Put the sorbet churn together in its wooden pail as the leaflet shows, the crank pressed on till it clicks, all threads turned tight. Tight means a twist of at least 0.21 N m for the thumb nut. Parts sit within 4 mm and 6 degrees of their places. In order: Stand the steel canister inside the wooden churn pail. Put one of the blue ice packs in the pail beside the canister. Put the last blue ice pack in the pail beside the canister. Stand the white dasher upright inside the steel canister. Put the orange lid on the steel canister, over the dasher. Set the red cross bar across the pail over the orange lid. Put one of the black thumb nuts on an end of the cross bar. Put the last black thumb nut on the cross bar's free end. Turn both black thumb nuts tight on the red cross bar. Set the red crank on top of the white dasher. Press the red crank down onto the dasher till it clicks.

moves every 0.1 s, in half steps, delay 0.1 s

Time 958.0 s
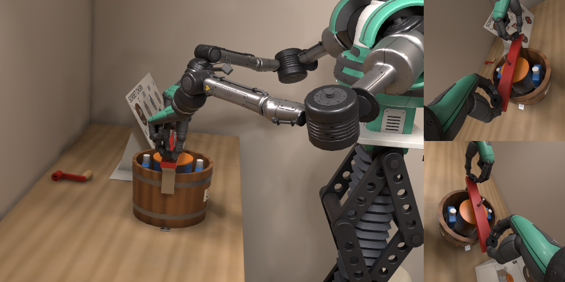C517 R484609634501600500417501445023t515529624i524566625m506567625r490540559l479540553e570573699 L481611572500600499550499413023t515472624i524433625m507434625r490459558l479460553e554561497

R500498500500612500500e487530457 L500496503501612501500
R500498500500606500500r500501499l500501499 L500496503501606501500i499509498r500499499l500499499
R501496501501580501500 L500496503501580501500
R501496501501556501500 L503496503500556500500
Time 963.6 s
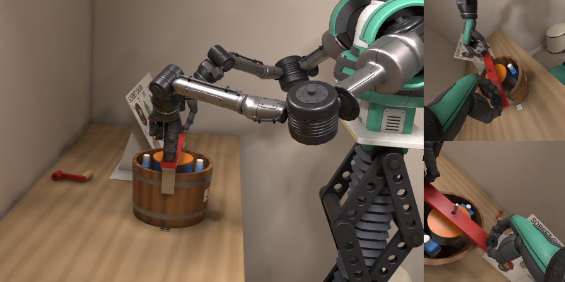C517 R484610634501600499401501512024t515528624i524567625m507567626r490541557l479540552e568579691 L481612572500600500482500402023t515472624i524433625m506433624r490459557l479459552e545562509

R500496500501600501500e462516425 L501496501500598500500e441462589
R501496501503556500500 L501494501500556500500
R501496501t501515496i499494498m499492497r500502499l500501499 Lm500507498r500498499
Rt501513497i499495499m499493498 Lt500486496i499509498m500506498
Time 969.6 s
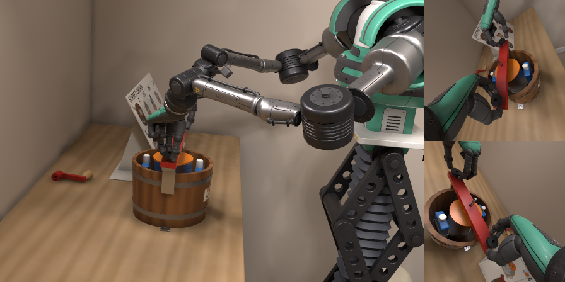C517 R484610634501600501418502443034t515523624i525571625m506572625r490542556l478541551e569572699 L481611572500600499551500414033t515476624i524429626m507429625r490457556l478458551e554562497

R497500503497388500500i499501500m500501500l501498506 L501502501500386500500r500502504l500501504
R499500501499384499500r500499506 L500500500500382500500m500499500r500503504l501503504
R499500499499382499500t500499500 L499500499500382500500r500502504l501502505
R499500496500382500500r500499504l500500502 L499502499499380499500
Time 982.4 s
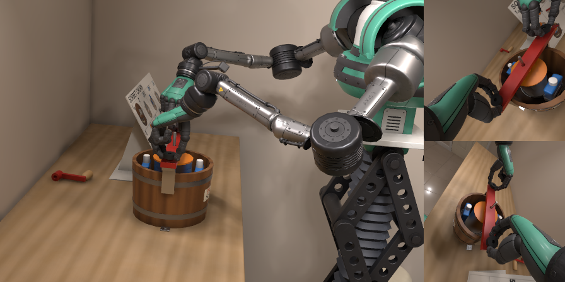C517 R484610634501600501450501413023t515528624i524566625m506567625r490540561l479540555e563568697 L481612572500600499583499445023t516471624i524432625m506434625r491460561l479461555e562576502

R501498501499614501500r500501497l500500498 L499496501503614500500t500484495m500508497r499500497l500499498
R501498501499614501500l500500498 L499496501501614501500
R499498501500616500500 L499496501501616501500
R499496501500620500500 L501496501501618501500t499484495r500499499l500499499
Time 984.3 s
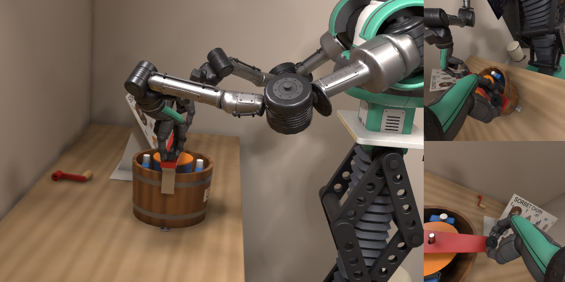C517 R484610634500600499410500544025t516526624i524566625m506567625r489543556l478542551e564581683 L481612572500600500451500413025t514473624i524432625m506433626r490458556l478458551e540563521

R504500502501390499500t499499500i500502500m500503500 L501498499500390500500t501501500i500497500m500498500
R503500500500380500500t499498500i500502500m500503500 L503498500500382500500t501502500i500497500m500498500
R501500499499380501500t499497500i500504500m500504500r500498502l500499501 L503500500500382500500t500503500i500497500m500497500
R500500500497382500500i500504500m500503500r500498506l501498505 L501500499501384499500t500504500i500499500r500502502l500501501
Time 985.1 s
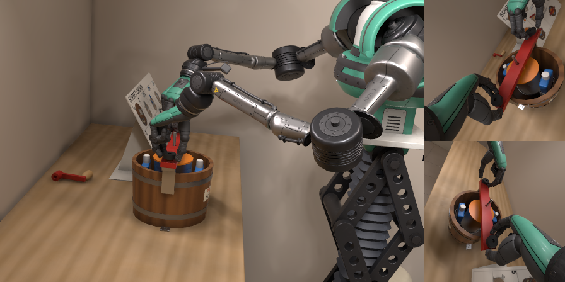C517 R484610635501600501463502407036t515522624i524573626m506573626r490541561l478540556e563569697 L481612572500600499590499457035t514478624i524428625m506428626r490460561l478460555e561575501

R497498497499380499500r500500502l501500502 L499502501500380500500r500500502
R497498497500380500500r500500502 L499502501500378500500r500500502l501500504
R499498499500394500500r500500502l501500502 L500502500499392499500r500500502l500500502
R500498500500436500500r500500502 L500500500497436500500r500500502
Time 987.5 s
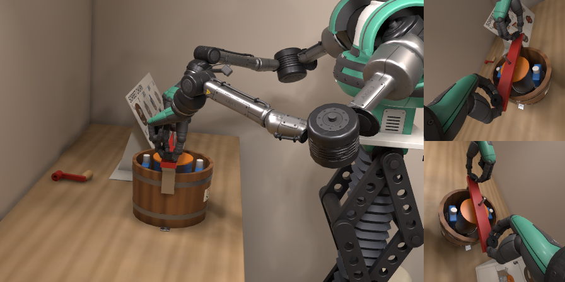C517 R484610634501600500416501446023t515528624i524566625m506567625r490541558l478540553e570573699 L481612572500600499549499413024t516472624i523433625m506434625r491460558l479460554e557571500

R499496501499586501500r500501498l500501498 L500494500503586500500t499485496l500499498
R499496501501560501500 L501494501503560500500
R500496503501544501500t502514496i499492498m500492497r500501499l500501499 L501494501501544501500r499499499l500499499
R500496503500540500500t502516496i499492498m500492497r500502499 L501494501500540500500
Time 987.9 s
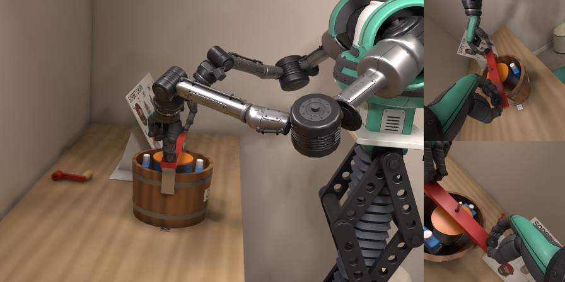C517 R484610634500600500400500491023t516527624i524565625m506566625r490542556l478541551e570577695 L481612572500600500503500400024t516472624i523433625m506434625r490459557l478459552e550569507

R501496501500540500500t501517495i499491497 L501494501500540500500
R501496501500540500500 L501494501500540500500r500498499
R501496501500540500500t501516496i498492498 L501494501499540501500
R501496501500540500500 L501494501499538501500
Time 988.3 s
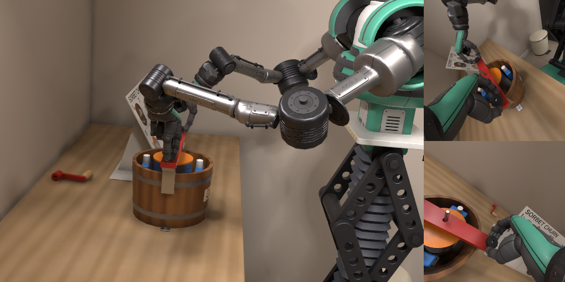C517 R484610634500600499401500516023t515527624i524565625m506566625r490543556l478542551e568580691 L481612572500600501478501402024t516472624i523433625m506434625r490457556l478458551e547567512

R501496501501538499500 L503494500500538500500
R501496501501538499500t501515496i499493498m500493497e479498475 L501494499500538500500
R501496501500538500500t501513496i499494498 L500496500500540500500
R503496503501538501500t501512497m500494498 L501494501499538501500
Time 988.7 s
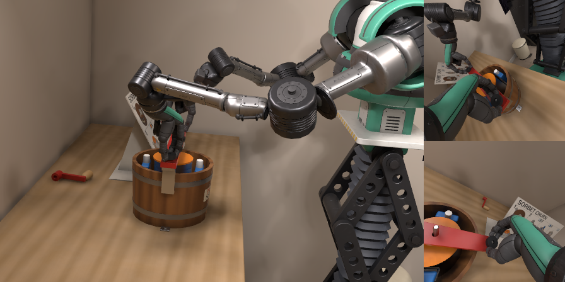C517 R484610634500600499411501545024t515527624i524565625m507566625r490543556l478542551e564581684 L481612572500600501450501414024t515472624i523433625m506434625r490457556l478458551e541563520

R504496502501524501500i499495499m499495498 L503494500499524501500
Rt500515496i499494498m499494498
Ri499493498
Rt501517496i499492498m500492498
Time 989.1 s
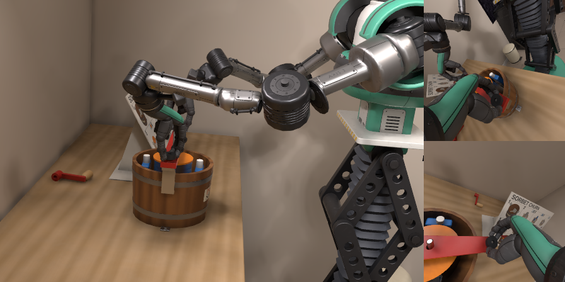C517 R484610634500600500416500554024t516527624i525565626m506566626r490543556l478542551e563582681 L481612572500600500441500420024t515472624i523433625m506434625r490457556l478458551e539562523

R501496501
R503498500500500500500
hold
hold
hold
R503498500500500500500 Lt499485496m499509496
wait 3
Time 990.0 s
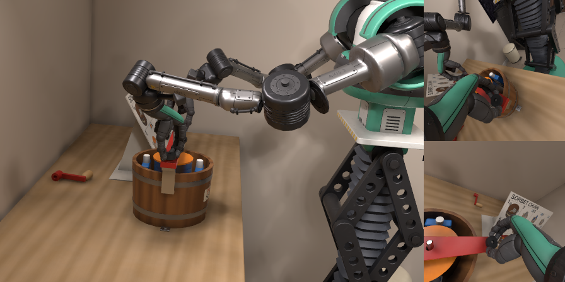C517 R484610634499600500417500555023t516527625i525565626m506566626r490543556l478542551e563582681 L481612572500600500441500419024t515472624i523433625m505434625r490457556l478458551e539562523

R501498501500478500500t500512497i499494499m500494498 L500496500500482500500t499490498i500506499m500506498
R501496501501454499500t500503499i500498499m500498499 L500496500500458500500t500497499i500502499m500502499
R501496501501422499500t500499500i500501500m500501500 L501496499500424500500t500501500i500499500m500499500
R503498500499398499500i500501500m500502500 L501496499500398500500t500501500i499498500m500499500
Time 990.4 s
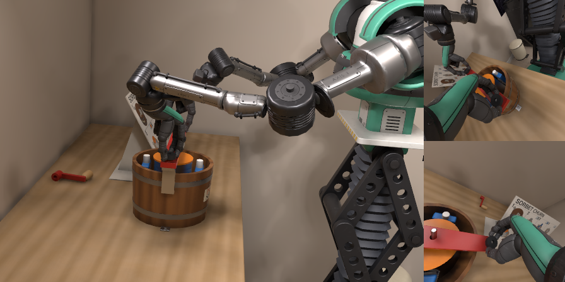C517 R484610634500600500407500537025t516526625i525566626m506566626r490543556l478542551e565581684 L481612572500600500457499410025t514473624i524432625m505433625r490457556l478458551e541563520

R503498500499384499500t499499500i500502500m500502500 L501498499501384499500t500502500i499498500m500499500
R503498500499380501500t499498500i500502500m500503500 L503500500501380499500t500503500i499498500m500499500
R501500499499380501500t500495500i499505499m500506500r500499502l500499501 L503502500501382499500t500503500i500498500m500497500
R500500500497384500500m500505499r500498504l501498503 L504502502501386501500t501503500r500502504l500502502e552528467
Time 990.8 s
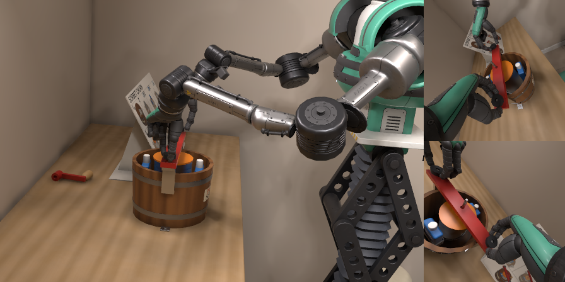C517 R484610634501600501413501451032t515523625i525570626m506571626r490543556l478542551e570573699 L481612572500600499544499410031t514476624i523429625m506430625r490457556l478458551e556571502

R499498501497386500500t500498500i499503500m500502500r500499503l501498506 L503502503501386501500t501503500l500501503
R497500503497386500500r500499506 L501502501500386500500m501499500r500502507l501502506e526542519
R497500500499384499500m500499500 L499502501500384500500
R497498497499382499500l500500502 L499502501500382500500l500500503
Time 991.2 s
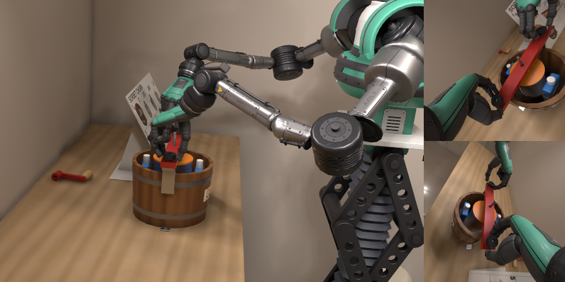C517 R484610635501600501465501406037t516521625i524573626m506573626r490541562l479539557e564569697 L481611572500600500591500459035t515478624i523428625m506428625r490459562l479460556e562576501

R499500499499380499500r500500502l500500502 L499504501500380500500r500500502l500500502
R499498499500382500500r500500502 L501502501499382499500r500500502
R499498499500418500500 L501502501499416499500r500500502
R500498500500462500500r500500502l501500501 L503500503496462498500l500500501
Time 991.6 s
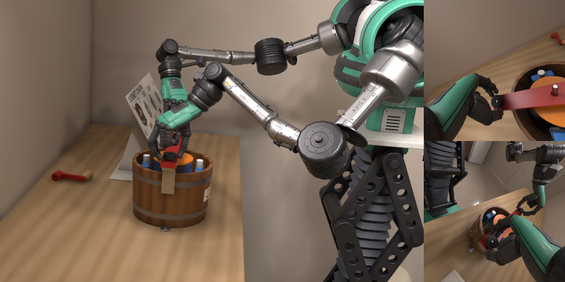C517 R483610634500600500547500412037t516521625i524573626m506572626r490541565l478539559e547561679 L481612572500600501591500541036t515479624i523428625m506428625r490460565l478461559e559585520

R501500501r500499501 L503500500r500500501
R503498500
L503500500500500500500
hold
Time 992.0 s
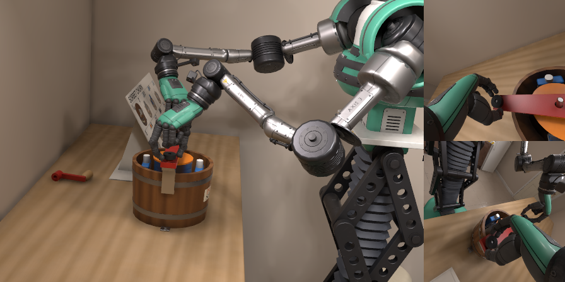C517 R484610634500600500551500414037t516521625i524573626m506572626r490540566l479539560e546561678 L481611572500600500589500545036t515479624i523428625m506428625r490460566l478461560e558585521

hold
R500500500500502500500t499506500i500494500m500495500 L499500499500502500500t500496500i500504500m500505500
R500500500500504500500 L500500500500504500500
R500500500500508500500t500506500i500493500m500495500 L501500499500506500500t500496500i500504500m500505500
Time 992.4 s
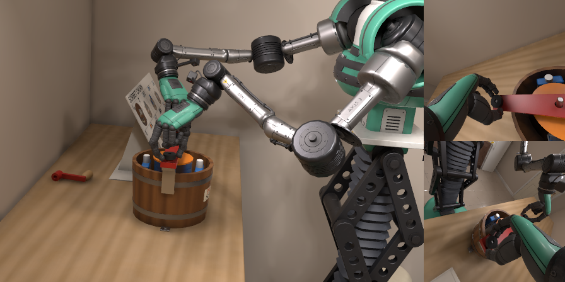C517 R484610634500600500549500413029t515525625i524568626m506569626r490540566l479539560e546561678 L481612572500600500590500544030t515477624i523431625m506432625r490460566l478461560e558585521

R500500500500510500500t500503499i500498499m500498499 L501500499500510500500t500501500m500501500
R500498500500520500500t501510497i499496498m500496498r500501498l500500499 L500500500500520500500t500496499m500501499
R500498500500534500500t502517495i499493498m500493497r500500497l500500497 L500500500500534500500t501489498i500504499m500504498r500500497l501500498
R500500500500566500500t502519495i499491498m500492497 L500498500500566500500t501481495i499508498m499509497e513482441
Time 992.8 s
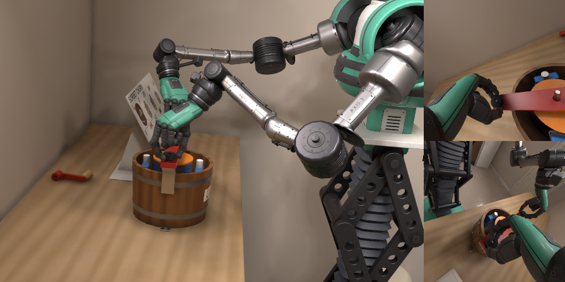C517 R484610634501600501540500408025t515527624i524567625m506567625r490540565l479539559e548562680 L481612572500600500594500534027t515475624i523433625m506434625r490460566l478461559e559585519

R501498499501598501500m500491497r500500497l501500497 L501498499500598500500i499508498r500500497l501499497
R501498499500616503500i498491498r500500497e577528584 L501498499500616500500i499508498r500500497
R501498499499618501500m499491497l500500498 L501496499501620501500r500500497l501500498
R501498499497616500500r500500497l500500498 L499496499503618500500i499509498m500508497r500500497l500500498
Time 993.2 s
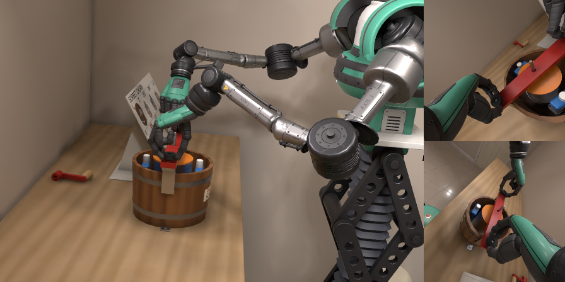C517 R484610634500600501474501403023t515528624i524566625m507567625r491540561l479540556e559568693 L481612572500600499595499469023t516472624i523433625m505435625r490459562l479460556e562580506

R501498499497614500500e552528523 L499496499503616500500r500500497l500500498
R501496499499616501500r499501497l500501498 L499496499501616501500
R500496500499618501500 L499496499501618501500t499485496r500499497l500499498
R500496500500620500500 L500496500501620501500
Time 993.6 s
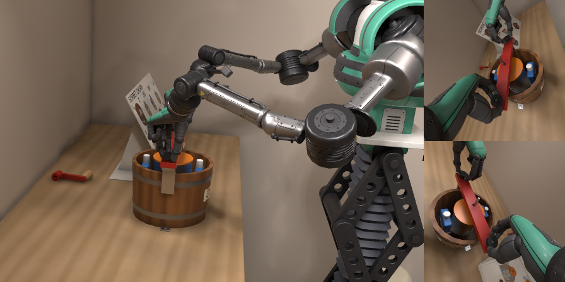C517 R484610634501600500408501461023t514529624i524566626m506567625r490541558l479540553e570574698 L481612572500600499533499406023t516472624i523433625m506435625r490459558l479460553e556571503

R500496500500620500500t503516495r500501499l500501498 L500494500500620500500
R499496501501622501500 L500496500500620500500i499510497r499499499l500499498
R499496501501616501500t502515495m500492497r500501499e458524415 L500494500500616500500
R500496500503578500500t501515496i499492498r500501499 L500494500501578499500
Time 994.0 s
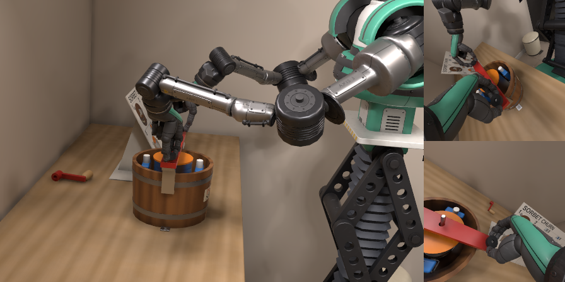C517 R484610634500600499405501532023t516528624i524566626m506567625r490541557l478541551e568580689 L481612572499600500462500407023t516472624i523433625m506435625r490458557l478458552e545567515

R500496500503534500500 L500494500499534499500
Rt502517495r500502499
hold
L501494499500500500500
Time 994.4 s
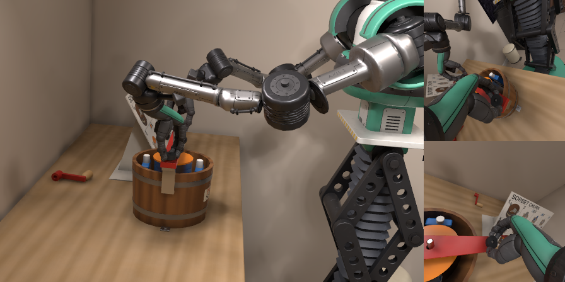C517 R484610634500600500416500555024t515528624i524566626m506567625r490543556l478541551e563582681 L481612572500600500441500420023t516472624i523433625m506435625r490458556l478458551e539562524

R501496501t502516496
hold
R501496501500490500500t501509498i499496499m500496499 L501494499500490500500t499492498i499505499m500505498r500499500
R501496501500472500500t500501500i500499500m500499500 L501494499500472500500t500499500i500501500m500501500r500499500
R501496501500444500500t500499500i500501500m500501500 L501496499499444501500t500501500i500499500m500499500r500501500
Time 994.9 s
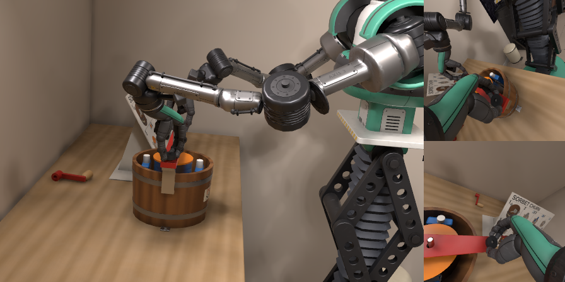C517 R484610634500600500414500551024t515527625i524566626m506567625r490543556l478541551e564582681 L481612572500600500444501417024t515472624i523433625m506434625r490458556l478458551e539562523

R501498501500412500500t499499500i500502500m500502500 L501496499499412501500t501501500i500498500m500499500r500501500
R503498500500390500500t499499500i500502500m500503500 L501498499500390500500t501502500i500498500m500499500
R503500500499380499500t499498500i500503500m500503500 L503498500501380499500t501502500i500498500m500498500
R501500499499378499500t500496500i500505500m500505500r500499502l500499502 L503500500501380499500t500503500i500497500m500498499
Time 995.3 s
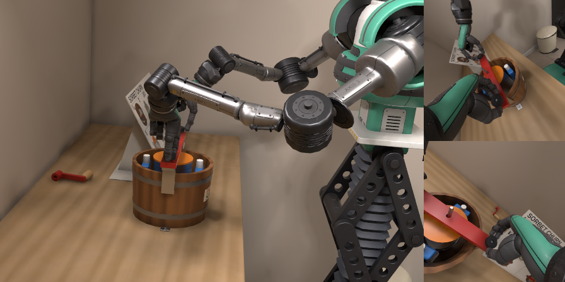C517 R484610634501600500400501493030t515525625i524569626m506569625r490543556l478541551e568578692 L481612572500600499502499400029t515474624i524430626m506431626r490458556l478458551e549569511

R499500501497382500500r500498506l501498505 L503500500503382500500m500497500l500500501
R499498501499384501500i500502500m500501500r500498504l500499504 L501500501501386501500t500502500i500499500m500498500r500502503l500501501
R499498501497386500500r500497504 L500500503501386501500t500502500r500501506l501502505
R497498500497384500500r500498504l500500502 L500502503500386500500r500501505l500501503
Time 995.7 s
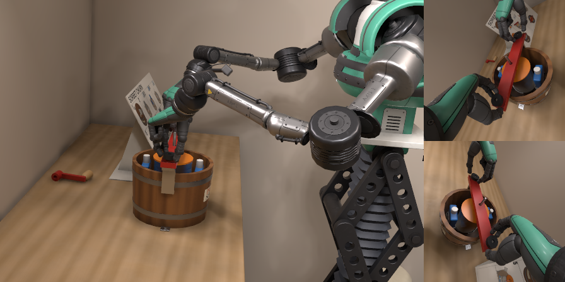C517 R484610634501600502437502422037t515521625i524573626m506573625r490541560l478540555e568571699 L481612572500600499574499433034t515477624i524427626m506428625r490460558l478459552e560573500

R497500500497382500500 L500502503500384500500m501499500l501501505
R497500497497380500500 L500500503500382500500r500500502l501501504
R499500499499380499500r500500502l500500502 L500500503500380500500r500500502l501501504
R499498499499394499500 L501500501497394500500r500500502l500500502
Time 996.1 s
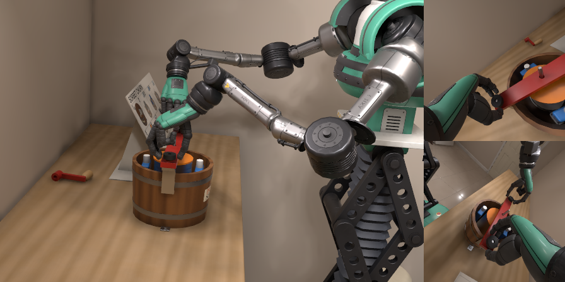C517 R484610634500600501524501403036t515521625i524573626m506572625r490539564l478540557e552565685 L481612572500600501598500518035t515478624i524428626m507427625r490460563l479461558e560582512

R499496499500436500500r500501501 L501500501497434500500r500500502l500500501
Rr500501501l501499502 Lr500500502
L503498500
hold
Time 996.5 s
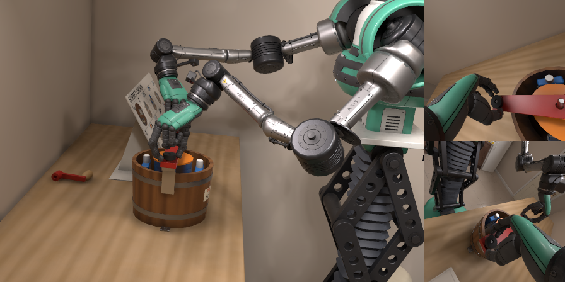C517 R483610634500600500551500414036t515521625i524573626m506572625r490540566l479539560e546561678 L481612572500600500589500545035t515478624i524428626m507427625r490460566l479461559e557584520

hold
hold
R500502500500502500500t500505500i500494500m500496500 L500500500500502500500t500497500i500505500m500504500
R500500500500504500500t500506500i500493500m500495500 L500500500500504500500t500496500i500506500m500505500
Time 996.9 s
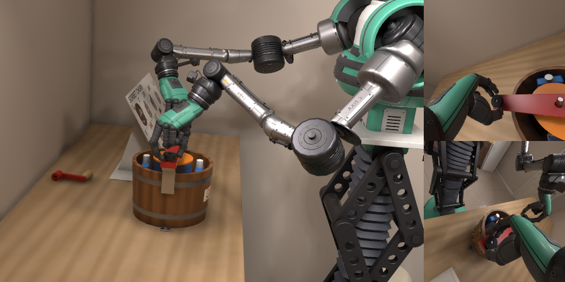C517 R483610634500600500550500413034t515522625i524571626m506571625r490540566l479539560e546561678 L481612572500600500590500545034t515478624i524429626m507428625r490460566l479461559e557584520

R501500501500506500500t500506500i500493500m500495500 L501500499500506500500i500506500m500505500
R500498500500510500500t500503499i499497499m500499500 L501500499500510500500t500501500i500501500m500502500e498494486
R500498500500520500500t501509498i499495499m500497499r500500498l500501499 L501500499500520500500t500496499i500502499m500502499
R500500500500534500500t502516495i499492497m500494497r500500497l500500497 L500500500500534500500t500490498i499505498m500504498r500500497l500500497
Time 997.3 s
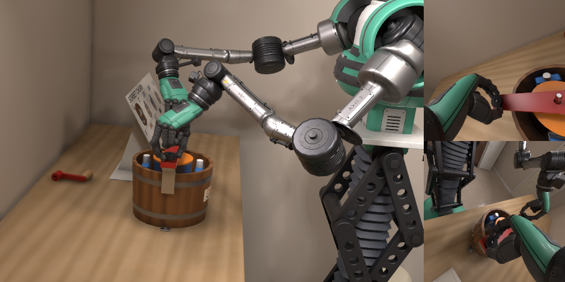C517 R483610634500600501543500410026t515526625i524567626m506568625r490540566l479539560e548562680 L481612572500600500593500537028t515476624i524433626m507433625r490460566l479461559e558583517

R500498500500566500500t502519494i499490497m500492497l501500497e544522558 L500500500500566500500t500493499i499504499m500502499l501500497
R503498500500598500500r500500497l501500497 L501498499500598500500t500493499r500500497
R503498500499616501500t502518495i498489497m499492498r500500497l501501497 L501498499500616500500t500491498i500504499m500502499r500500497l501499498
R503498500499618501500t503518495 L501498499501618501500t500490498i500506499m500503499l500500498
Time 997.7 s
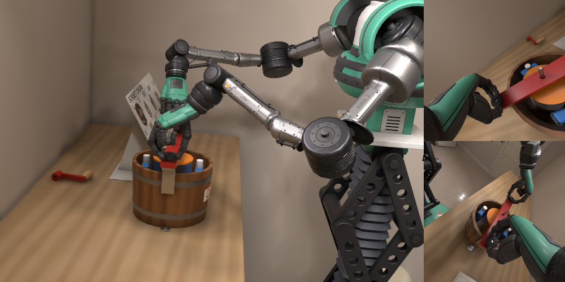C517 R484610634501600501495501400023t514528624i524566625m507567625r491540562l479539556e555566689 L481612572500600499599500489025t516474624i523433625m507434625r490460563l479461556e560580508

R501496499499616501500r500500497l500500498 L501498499503616500500t500489497i499508498m499505498r500500497l500500498
R503496497499614501500t504518495l500500498e552526525 L499496499503616500500t501487496i499509497m499506498r500499497l500500498
R501496499499614501500r499500497l500500498 L499496499503614500500t501487496i498510497m500507498l500499498
R501496499499614501500 L500496500501614501500t501485496i499512497m500508498r500499498l500499498
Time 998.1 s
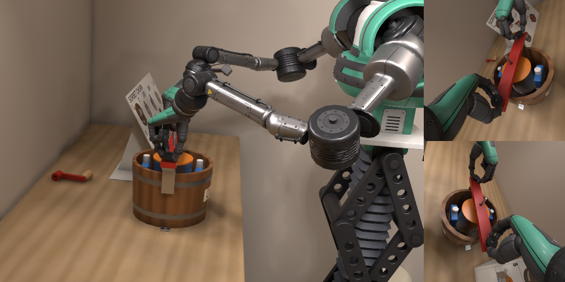C517 R484610634501600500418501442023t514528624i524566625m506566625r490540559l479540553e569572699 L481612572500600499552499415023t516472624i524433625m506434624r490460559l479460553e558571500

R501496499500616500500r500501498l500501498 L500496500501616501500t500485496r500499498l500499498
R500496497500618500500 L500496500500618500500
R500494497501596501500t503517495m500493497l500501499 L501494499501596499500r500499499l500499499
R501494499501566501500t503516495r499501499 L501494499500566500500
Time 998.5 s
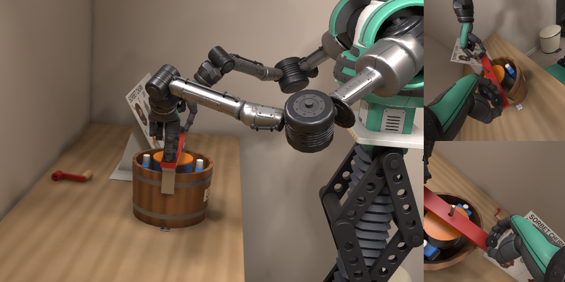C517 R484610634501600499400501508023t515528624i524566625m506566625r491541557l479541551e569578693 L481612572500600500485500401023t516472624i524434625m506435625r490459557l478459551e549568509

R501494499503546500500i498490497m500494497l500501500 L501496499501546501500
R501494499501542499500t503516496r499502499e478504468 L501496499500540500500i498511497r499499499
R501494499501540499500t503517495 L501494499500538500500
R500494500500538500500t503518495i499489497m500493498 L501494499499538501500
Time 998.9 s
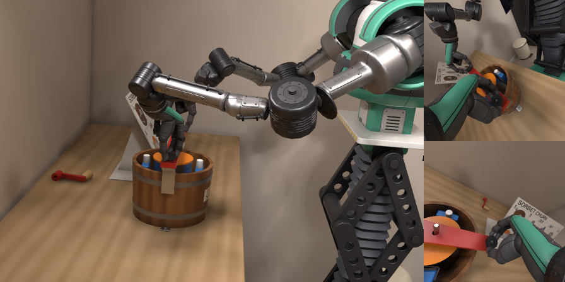C517 R484610634500600499409501541024t515527624i524566625m506566625r490542556l478542551e566581685 L481612572500600501454501411023t515472624i524434626m506435625r490458556l478458551e542564518

R501494499500528500500 L501496499499526501500
hold
Ri498490497 L501494499500502500500
Rt503517495m500494497
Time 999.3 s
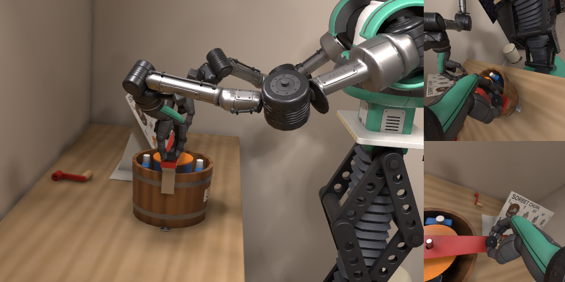C517 R484610634500600499416501555023t515527624i525566626m506566625r490543556l478542551e563582681 L481612572500600500441500419023t515472624i524434626m506435625r490458556l478458551e539562523

Rt503516496i498491498m500495498
R501498499t503515496 L501498499
hold
hold
L501498499
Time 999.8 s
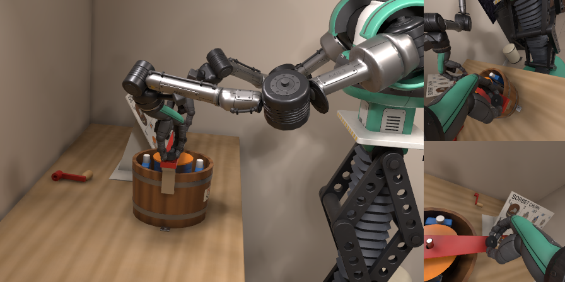C517 R484611634500600499416501554024t515527624i524566626m506566625r490543556l478542551e563582681 L481612572500600500441500419023t515472624i524434626m506435625r490458556l478458551e539562524

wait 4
R501496499500480500500t502512497i499493498m500496499 L501496499500482500500t500488497i499509498m500506498
R501496499500456500500t501505499i500497499m500498499 L501496499500458500500t500495499i499504499m500502499
R501496499500424500500t500499500i500501500m500501500 L503496497500424500500t501500500i500499500m500499500
R501496499500400500500i500501500 L502496496500398500500t501501500i500498500m500499500
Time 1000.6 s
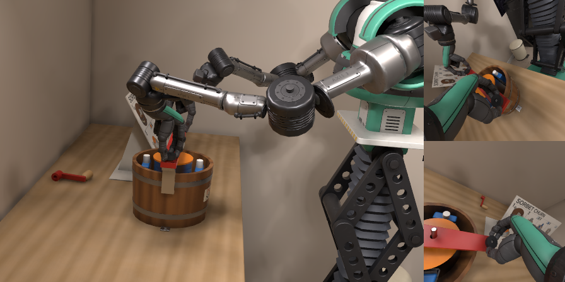C517 R484610634501600499407501537025t515527624i524567626m506566625r490543556l478542551e565581684 L481612572500600500457500410024t515473624i524434626m506434625r490458556l478458551e541564520

R501496499500384500500t500498500i500502500m500502500 L503498497500384500500t501501500i500498500m500498500
R503498500500382500500t500498500i500502500m500502500 L501498499500380500500t501502500i500498500m500499500
R501500501499384501500t500495500i500505500m500505500r500500501l500500501 L501500499501382499500t500504500i500496500m500498500
R499502501497386500500m500505500r500500503l501498503 L500500500503384500500t500503500m500498500
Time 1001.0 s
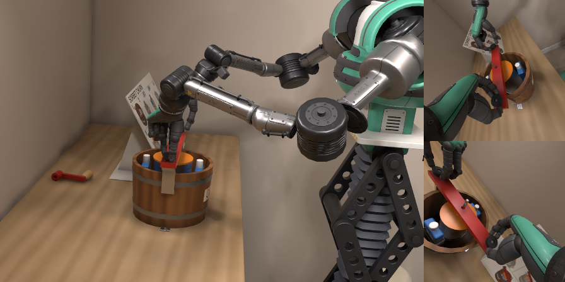C517 R484610634501600501413501450032t515524624i524570626m506570625r490543556l478542551e569573699 L481612572500600499544499410031t515476624i524430626m506431626r490458556l478458551e557571502

R497500503499386499500i500502500m501503500r500499504l500499503 L501502501501386501500r500500501l500500501
R497500503499386499500t500499500i500500499m501500500r500498506l501498505 L503502503500388500500t500501500m500498499r500500503l501502503
R499500501499384499500r500498505l500499503 L500502503500386500500r500501503l501503504
R499502501499382499500m500499500r500500503l500500503 L499502501500382500500i499500500m500499500r500502507l501502505
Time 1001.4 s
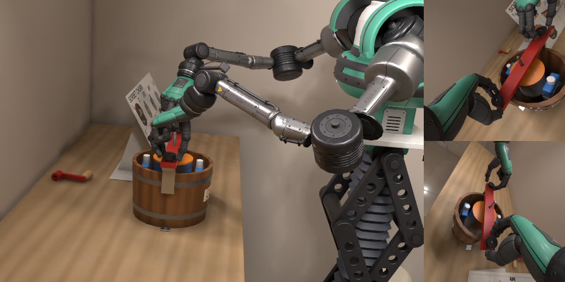C517 R484610634501600501465501406037t515521624i524572625m507573625r490541562l478540556e564569697 L481612572500600500591500459035t515478624i524427626m506428625r490458558l478460553e561574500

R499500499500380500500r500500502l500500502 L499502501500380500500t500501500l500501504
R499500499500384500500r500500502 L501502501499382499500r500500504l500500503
R500498497500418500500l501500501 L501500501497416500500r500500502
R501498499501462499500r500500502l501500501 L501498501496460498500r500500502l501500502
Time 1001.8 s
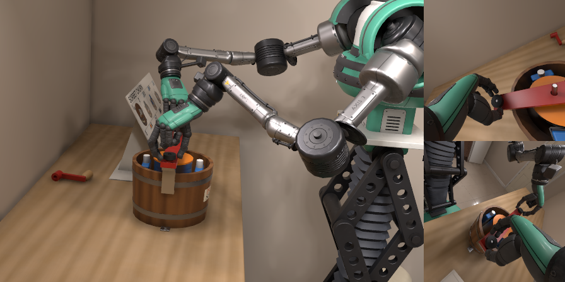C517 R483610634500600499547500412037t515521624i524573625m507572625r490541565l478540558e547562679 L481612572499600501591500541036t515478624i523427626m506428625r490459564l478461558e557583518

hold
L504500502499500499500
hold
hold
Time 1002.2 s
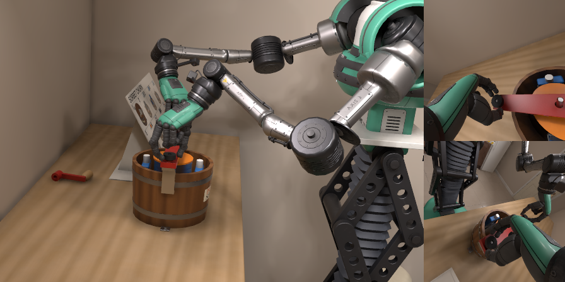C517 R484610634500600500550500414037t515521624i524573625m507572625r490541566l479540559e546561678 L481611572500600500589500545036t515478624i523427626m506428625r490460566l479461560e557583519

R499502501500502500500t500502500i500499500m500498500 L499500499500502500500t500499501i500503500m500502500
R499502501500504500500t500505500i500496500m500495500 L499500499500504500500t500496501i500507500m500505500
R501500501500506500500t500505500m500495500 L500500500500508500500t500496500m500505500
R503498500500510500500t500505500i500496500m500495500 L501500501500510500500t500494500i500505500m500505500
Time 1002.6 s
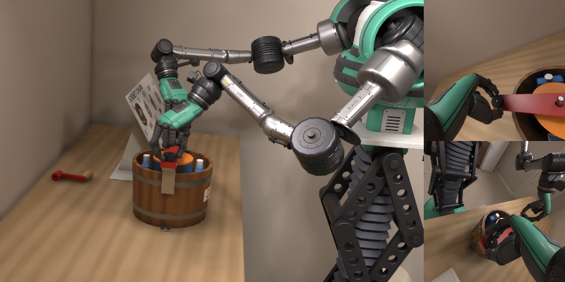C517 R483610634501600500548500412029t515525624i524570625m506568625r490541566l479540559e547562678 L481612572500600500591500542028t515476625i523433626m506432625r490460566l479461560e557583519

R500498500500520500500t500504500i500496500 L503500500500520500500t500496499i500503499m500501499
R500498500500534500500t500503499i499500500m500498499 L500498500500534500500t500490497i500506498m500503498r500500498l500499498e507488466
R500500500501566501500t501509498i499497500m499495498r500500498l500500499 L500500500500566500500t501484495i499510497m500506497r500500497l501500497
R501500501501598501500t502515496i499494499m499492497r500500497l500500497e567530580 L500498500500598500500t501483495i499511497m500507498l501500497
